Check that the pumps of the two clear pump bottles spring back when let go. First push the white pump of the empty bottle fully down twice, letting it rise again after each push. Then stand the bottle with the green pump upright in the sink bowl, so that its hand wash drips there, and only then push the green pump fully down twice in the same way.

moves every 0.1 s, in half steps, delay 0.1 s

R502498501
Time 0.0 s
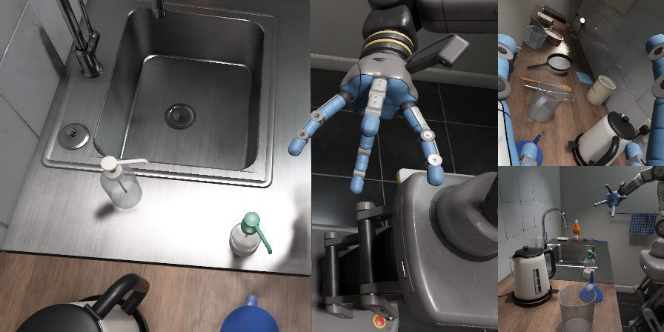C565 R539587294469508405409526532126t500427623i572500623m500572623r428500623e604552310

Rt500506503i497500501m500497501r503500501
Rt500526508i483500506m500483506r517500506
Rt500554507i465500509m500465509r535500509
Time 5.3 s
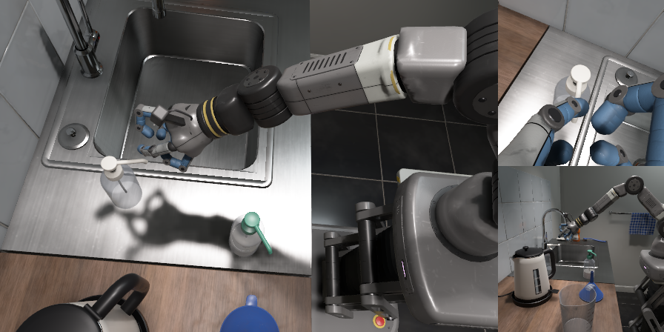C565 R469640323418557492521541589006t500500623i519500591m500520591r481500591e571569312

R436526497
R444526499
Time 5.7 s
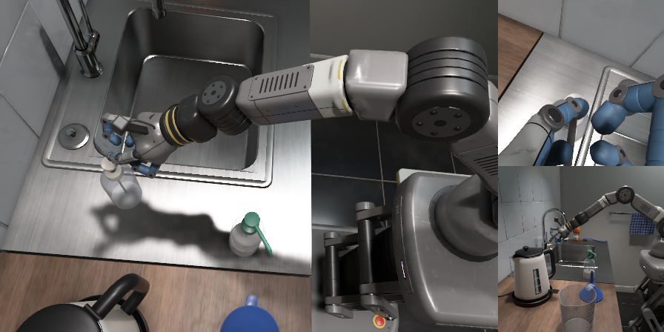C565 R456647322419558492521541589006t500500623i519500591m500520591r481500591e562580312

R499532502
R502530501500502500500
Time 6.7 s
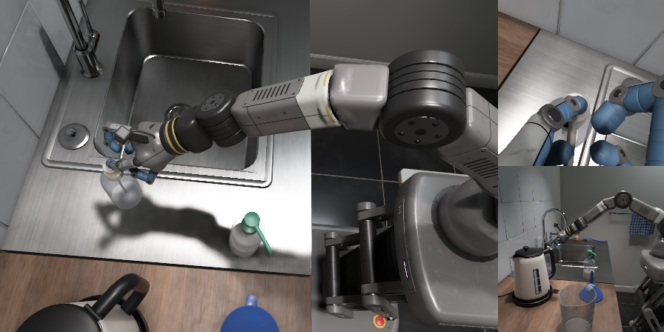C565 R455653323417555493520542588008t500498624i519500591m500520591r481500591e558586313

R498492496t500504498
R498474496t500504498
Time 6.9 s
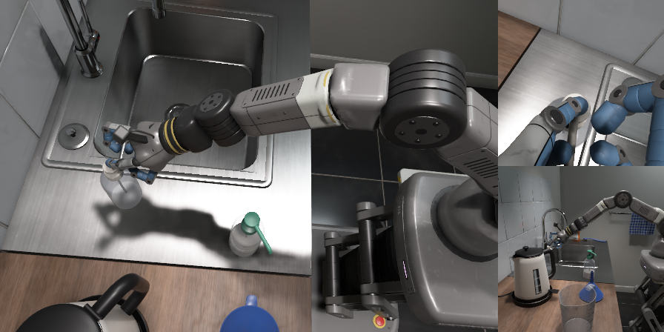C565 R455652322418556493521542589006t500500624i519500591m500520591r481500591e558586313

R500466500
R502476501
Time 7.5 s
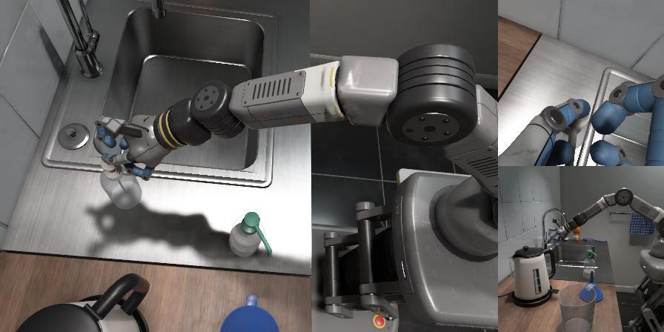C565 R455648322419558493521541589005t500501623i519500591m500520591r481500591e560582312

R503522503
R503528503
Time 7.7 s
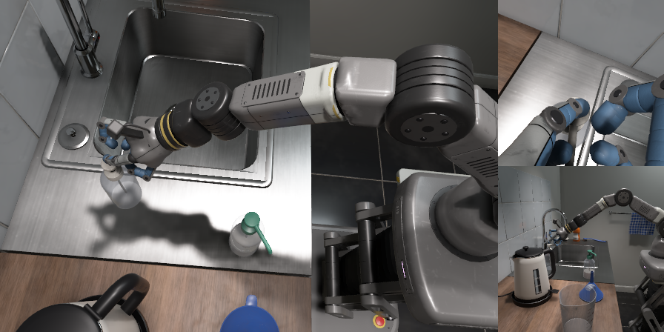C565 R455650322419558493521541589006t500501623i519500591m500520591r481500591e559584312

R504532501
R504536501
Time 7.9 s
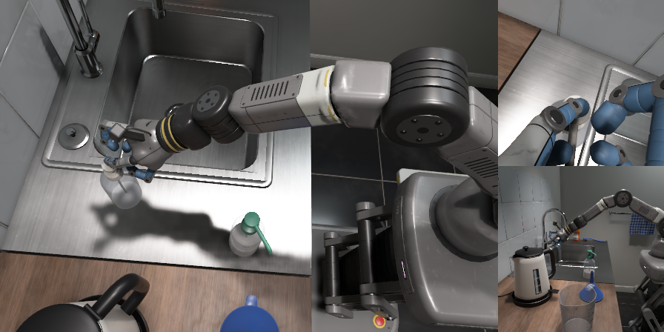C565 R455652322418557493521541589006t500500623i519500591m500520591r481500591e559584312

R503536500
R503530500
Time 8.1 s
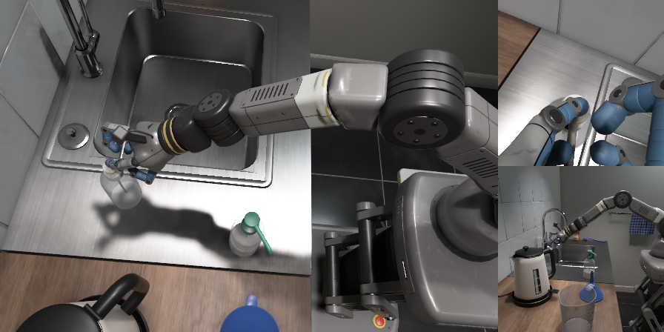C565 R455653323417556493521542589007t500499624i519500591m500520591r481500591e558586313

R501530498
hold
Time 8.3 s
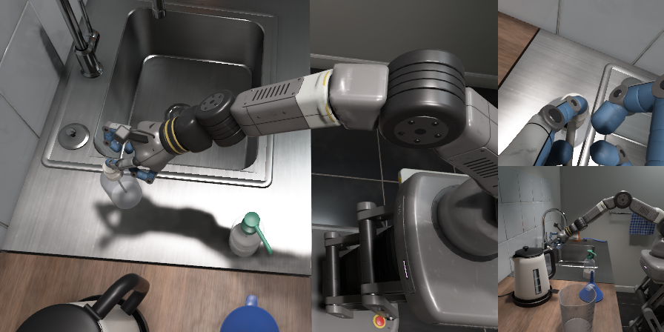C565 R455653323417555493521542588008t500498624i519500591m500520591r481500591e558586313

R500526497t500503498
R500510497
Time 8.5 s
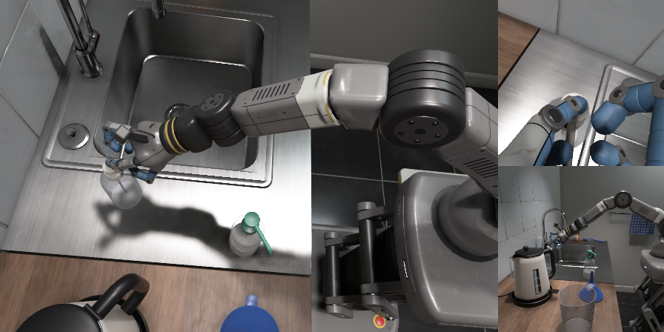C565 R455653323417555493521542588008t500498624i519500591m500520591r481500591e558586313

R499492494t500504498
R499474494t500504498
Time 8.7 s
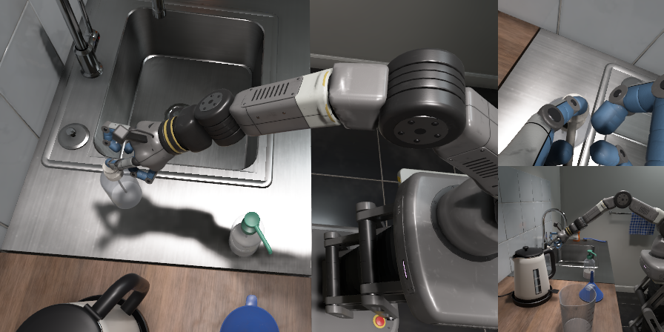C565 R455652323418556493521542589007t500499624i519500591m500520591r481500591e558586313

R504462495
R522448495
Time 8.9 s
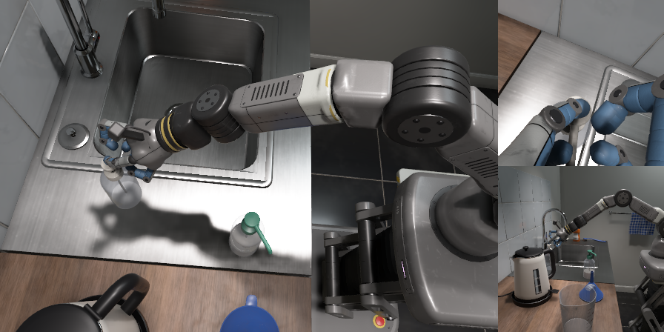C565 R455649322418557493521541589005t500501622i519500591m500520591r481500591e559584312

R542436493500498500500t500499501
R546442494
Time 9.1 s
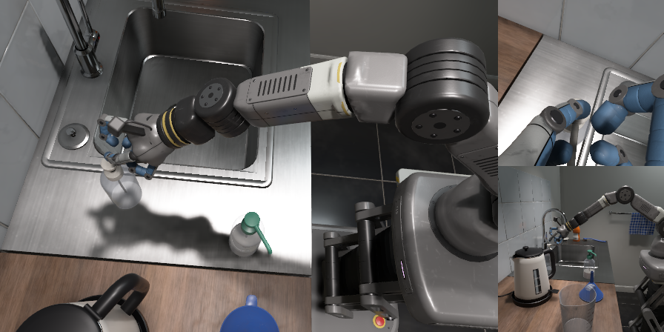C565 R457643321419558493521541589004t500502622i519500591m500520591r481500591e562580311

R537456496
R520476498t500499500
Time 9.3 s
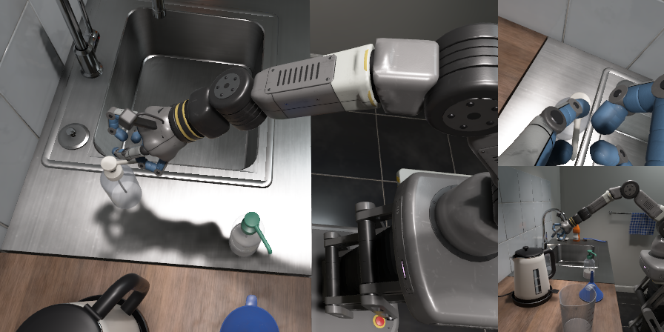C565 R463637320418557492521541589005t500501623i519500591m500520591r481500591e568572310

R507492501
hold
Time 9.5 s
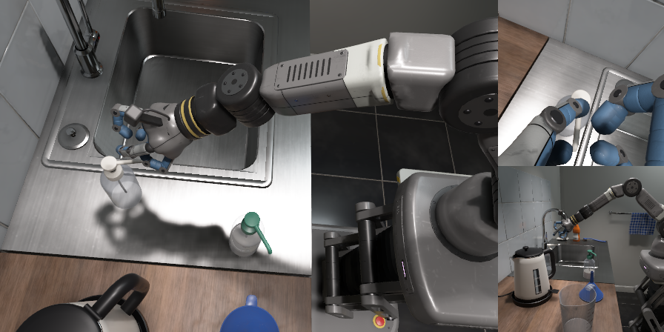C565 R463636320419558492521541589006t500500623i519500591m500520591r481500591e568571310

hold
Ri500500501r499500501
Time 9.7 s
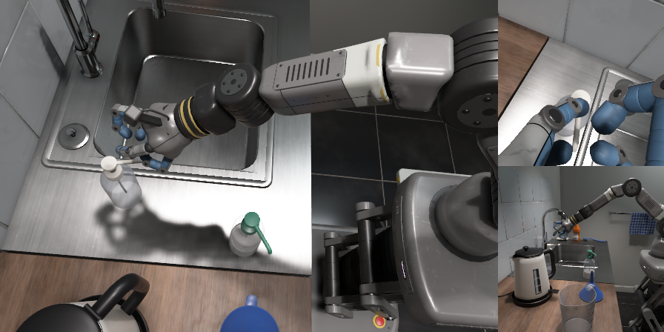C565 R463636320419558492521541589006t500500623i519500591m500520591r481500591e568571310

Rt500489504i505500511m500503509r494500511
Rt500466508i528500528m500517526r472500528
Rt500446505i555500527m500539532r443500526
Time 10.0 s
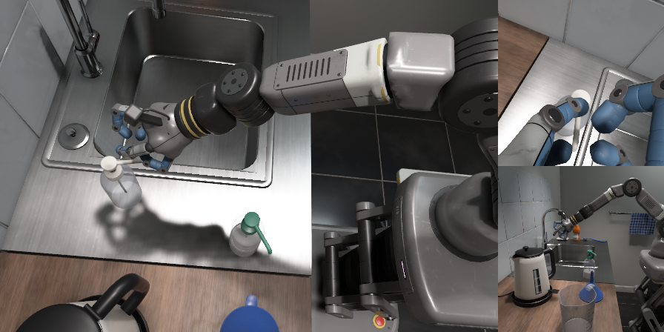C565 R463636320419558492521541589009t500498624i520500594m500520593r480500594e569571310

Rt500444497i562500511m500547522r434500508
Rt500458492i550500493m500534508r449500491
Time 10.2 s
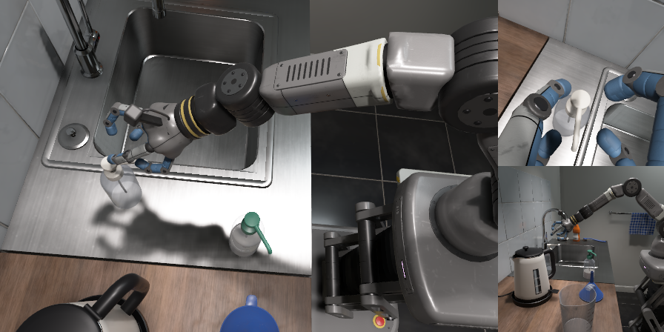C565 R463636320419558492521541589072t500459631i556500622m500544621r443500622e568571310

Ri528500488m500520499r473500487
Ri513500491r489500493
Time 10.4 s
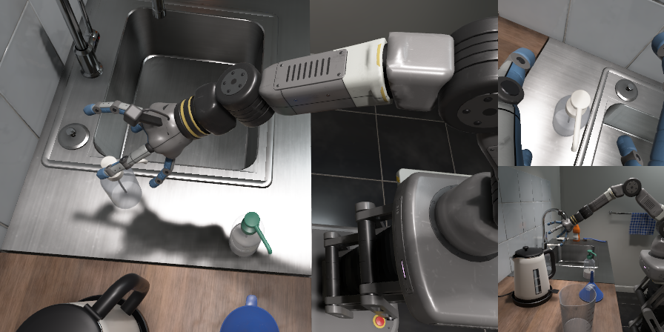C565 R463636320419558492521541589114t500436626i582500618m500564625r415500616e568571310

Ri506500495
R506498499t500502500m500499500
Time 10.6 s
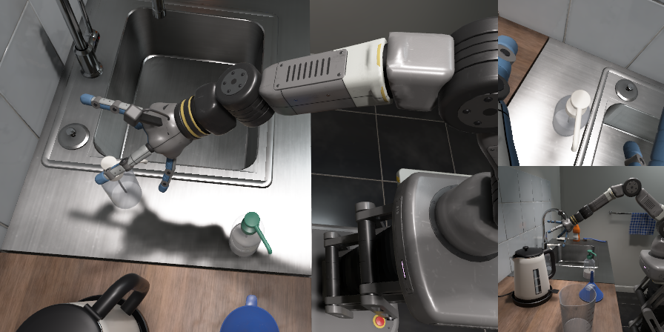C565 R463636320419558492521541589126t500428623i594500611m500572623r404500609e568571310

R520496498504494501500t500508502i502500498m500489503r501500501
R536492493507488501500t500505500i502500498m500496500r500500499
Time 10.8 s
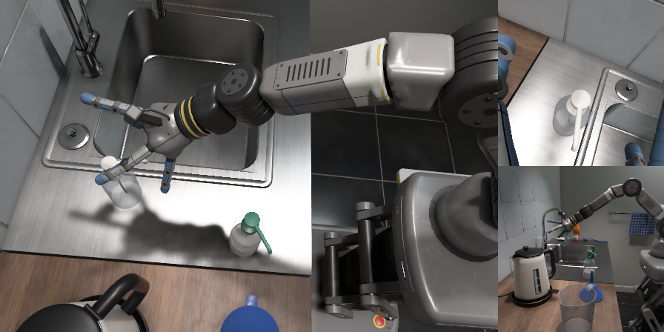C565 R464636320419558492521541589126t500428623i594500610m500572623r404500609e569571310

R556492489509482502500t500508502i501500499m500489503r501500500
R570492487513476503500t500519503i499500501m500473503r503500502
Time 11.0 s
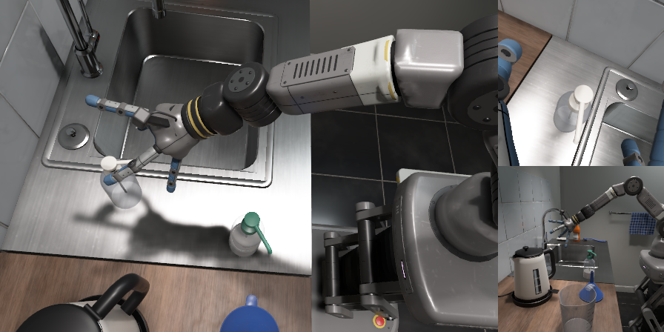C565 R467636319419558490517539591119t500433624i594500611m500566625r404500609e571569310

R581494486515472504500t500502499i503500498m500499498r498500498
R588498484516468503500
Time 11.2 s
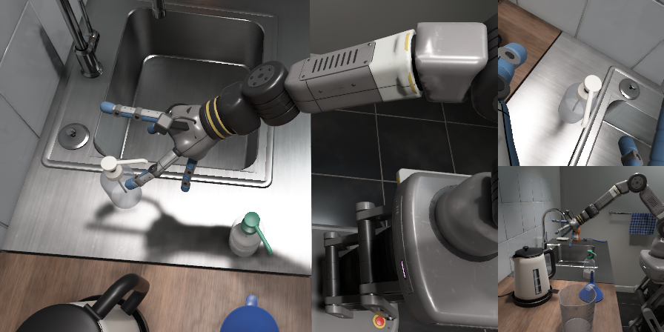C565 R476635317419557485506533594095t500444626i593500611m500552627r409500613e578563310

R591502483516466503500t500494497m500510496
R591506483515466504500t500504500i501500499m500495500r497500497
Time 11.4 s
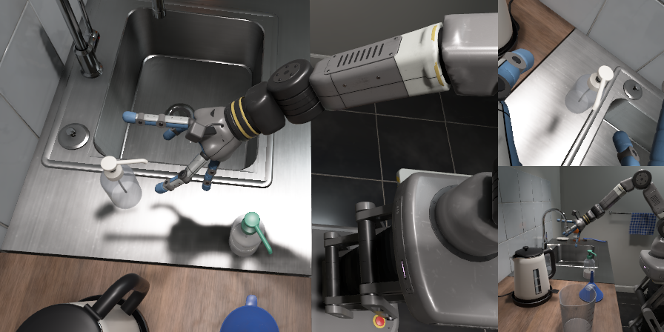C565 R484635316420557480497529596104t500440624i594500611m500557625r408500612e581561310

R594512483516466505500t500502499i502500498m500498499r496500497
R592518485516468505500t500507501i501500499m500490501r497500498
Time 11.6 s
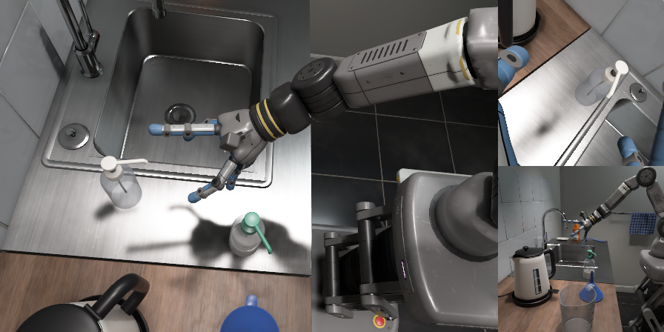C565 R496636313423557472481521596103t500441624i594500611m500558624r407500612e588557310

R591526486516468505500t500520500i499500500m500472498r499500499
R588534487513468506500t500503499i503500498m500497499r497500498
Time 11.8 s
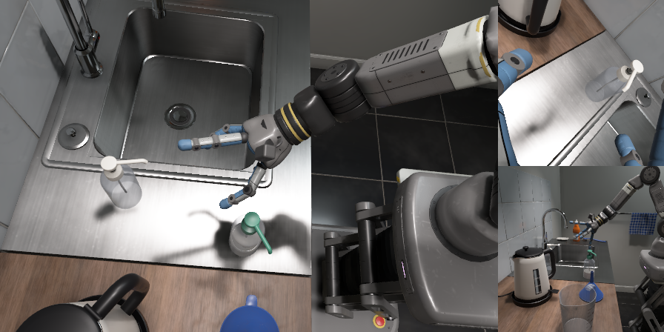C565 R503637311424557468473516595100t500442623i594500611m500556624r406500611e590556310

R588540487513468506500t500498499
R583540487513468506500t500500499m500505499
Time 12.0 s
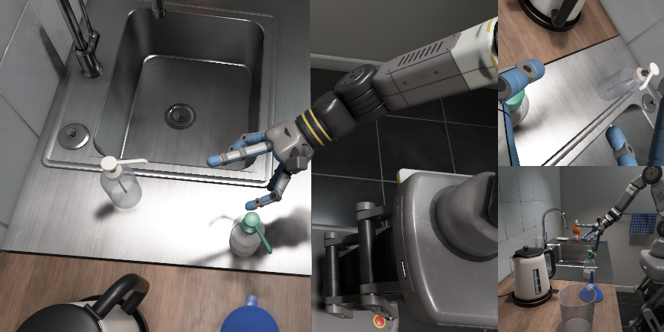C565 R513641310427557463461510592074t500453624i592500612m500541624r406500610e593555311

R567532490511474506500t500508500m500496500
R549522493506482505500t500512500m500495500
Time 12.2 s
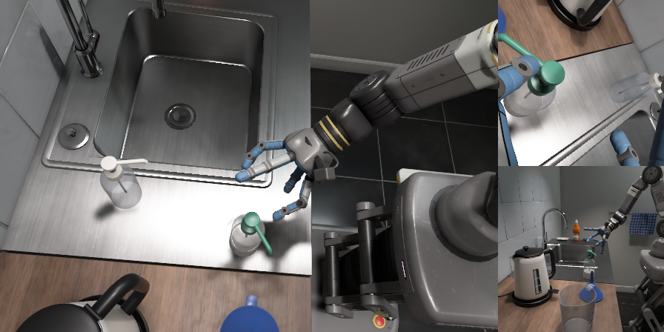C565 R522645308430557458451504587088t500448623i594500611m500549623r405500610e593555313

R525510497503492503500t500504500m500495500
Rt500504500m500495500
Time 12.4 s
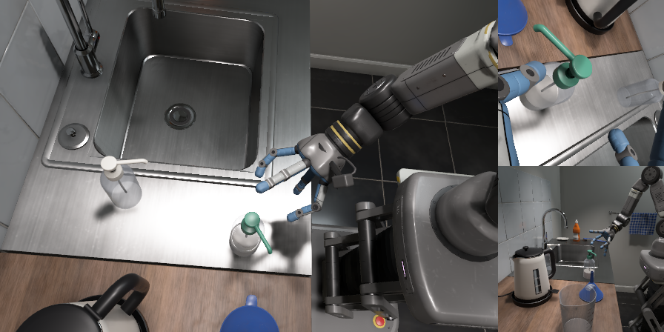C565 R527648307432557454445501583076t500456623i595500610m500545623r405500610e593556315

Rt500506499i501500499m500491499r499500499
Rt500519496i499500501m500475494r501500501
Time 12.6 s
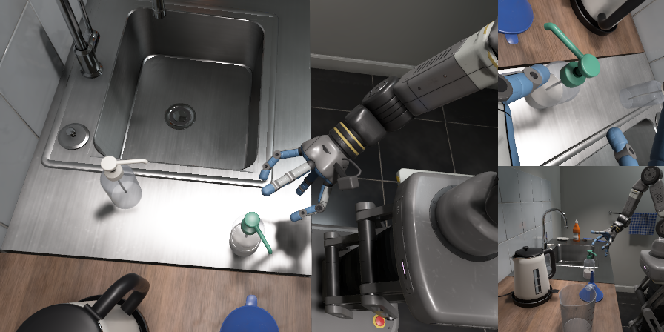C565 R528649307432557454444500583072t500458623i595500610m500543623r405500610e593556315

R500500500t500501500i502500498m500499500r498500498
R494512495500498500500t500495501m500506501
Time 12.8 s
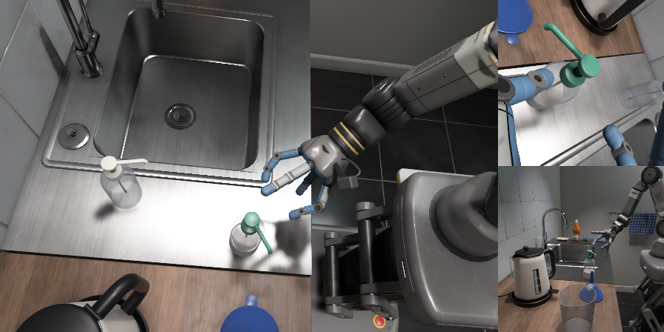C565 R528649307432557454444500583056t500465622i594500611m500534622r406500610e593556315

R486526486t500492502m500511503
R480532481500498500500m500505501
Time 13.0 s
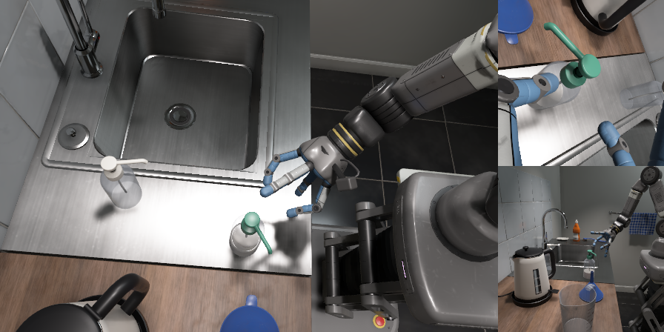C565 R528650306432557454443500582057t500464623i594500610m500534622r405500610e592556316

R478532482t500501500i502500498m500499500
R480526484t500508498i501500499m500488497r499500499
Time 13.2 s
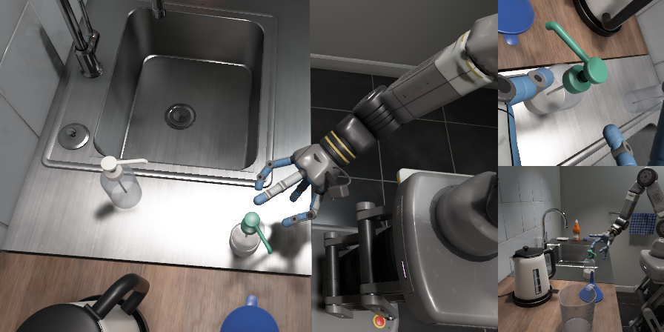C565 R525655304433557453443500582064t500461623i594500610m500539623r405500610e585560317

R481522485t500505500i502500498m500495500r498500498
R483518486t500504499i502500498m500494499r499500499
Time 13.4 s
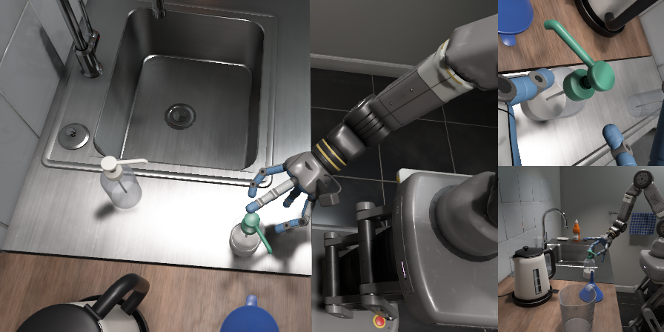C565 R523657302433557453443500582059t500464623i594500611m500536623r405500610e583561317

R483516486t500511497i499500500m500486496r501500501
R484514487t500503500i502500498m500496500r498500498
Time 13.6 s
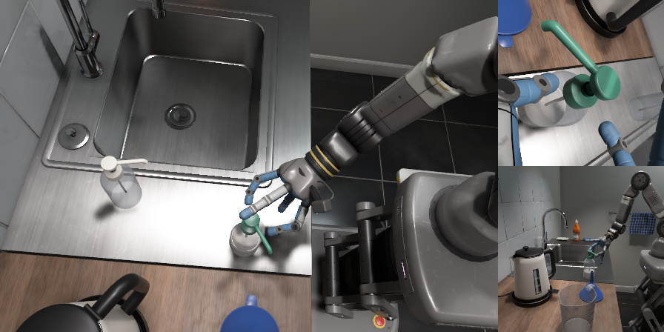C565 R520659301433557453443500582052t500467623i594500611m500532623r406500610e581563317

R486512489t500509498i501500499m500487496r500500499
R491508492t500505502i505500496m500496502r497500497
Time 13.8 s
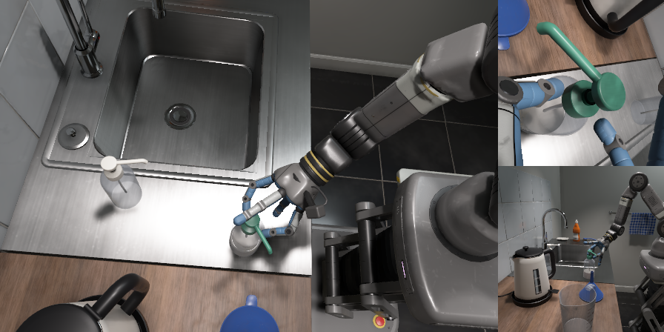C565 R518661299433557453443500582038t500473621i592500613m500524621r406500611e578564316

Rt500508501m500494502
Rt500501501m500502502r496500497
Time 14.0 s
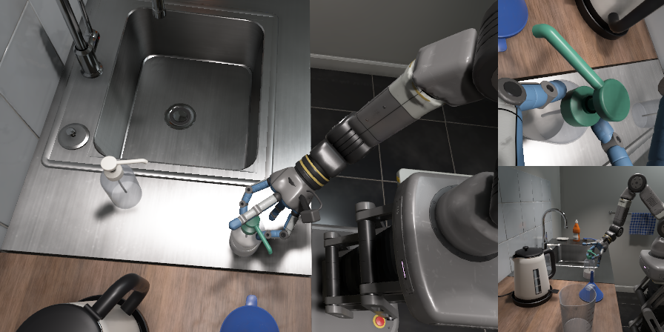C565 R517662298433557453443500582031t500476621i592500612m500521620r408500612e576565316

Rt500506496i500500499m500488494r499500499
Rt500515491i497500503m500475484r502500501
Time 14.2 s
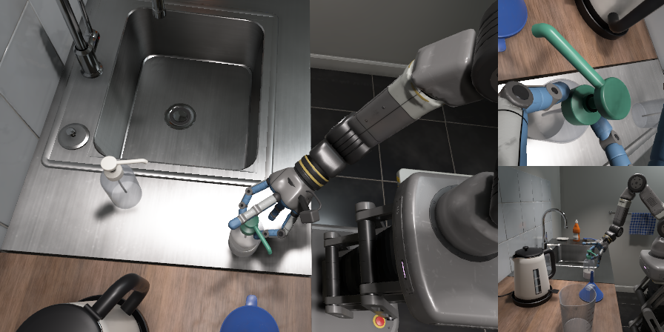C565 R517662298433557453443500582030t500478623i595500610m500521623r406500610e576565316

Rt500518489i494500505m500472481r505500504
Rt500519490i494500504m500473483r505500504
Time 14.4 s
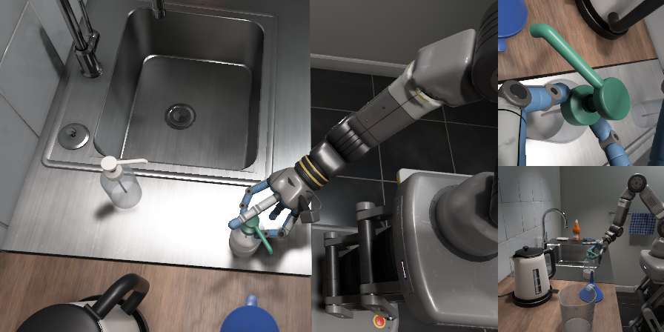C565 R517662298433557453443500582026t500479621i593500611m500518621r407500611e576565316

R502484501t500520489i494500504m500473483r505500504
R502466501i495500503r506500504
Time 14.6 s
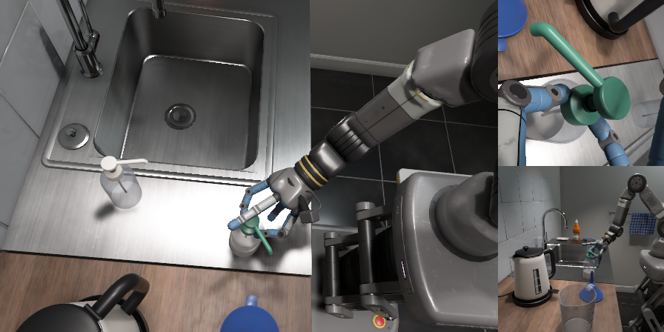C565 R517662298433557453443500582025t500479621i590500614m500517620r409500613e576565316

R490452510500504500500i494500504r506500504
R471448523500512500500i494500503r506500504
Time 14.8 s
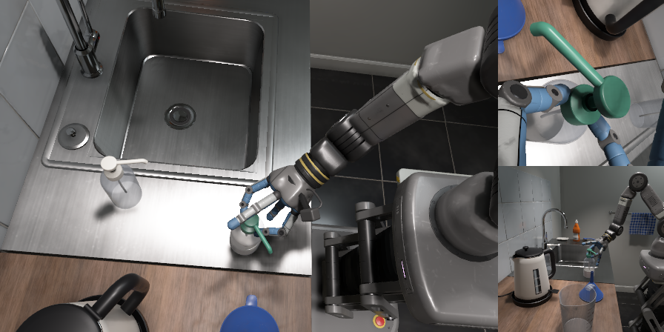C565 R517659298433557453443500582025t500479621i586500616m500517620r413500616e579563315

R452460541500520500500i494500503r506500503
R437480555500526500500
